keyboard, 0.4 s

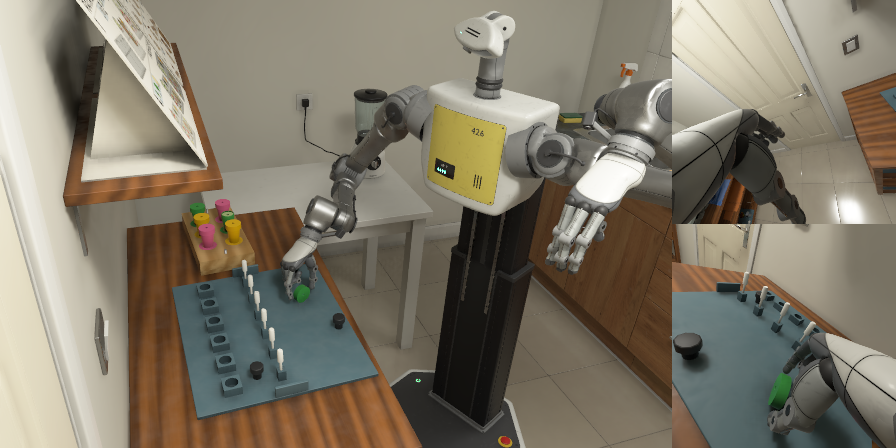R -76 996 1369, 10 98 -14, -76 -2 -65, 40, tips 12 12 134, 17 90 135, 6 47 80, -11 43 72. L 386 475 785, 0 100 0, 73 0 68, 104, tips 9 10 133, 25 -112 135, 7 -113 135, -11 -113 131. Base. Camera 1901, 1 49 87, 100 -2 0

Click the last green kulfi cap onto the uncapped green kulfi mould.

R> d1 s2 i11 j10
